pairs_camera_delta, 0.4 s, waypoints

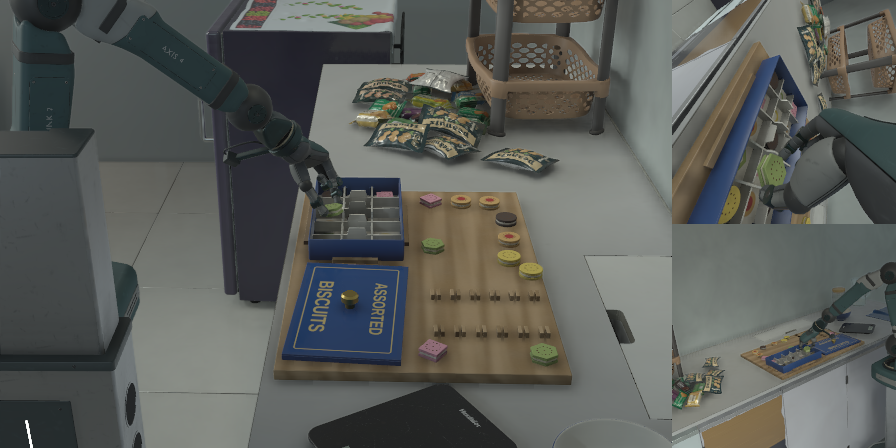R -10 -35 1646, 43 89 12, 46 -34 82, 23, tips 15 20 124, 15 73 125, 6 44 70. Base. Camera 783, -1 -90 -44

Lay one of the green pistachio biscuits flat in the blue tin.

position x=-8 y=+23 z=+20 rotation rx=-0.2 ry=-1.6 rz=-0.8 grip=-15 thumb thumb_x=+0 thumb_y=+4 thumb_z=+0 index index_x=+0 index_y=-3 index_z=+0 middle middle_x=+0 middle_y=+0 middle_z=+0 | base forward=+0 left=+0 turn_left=+0.1
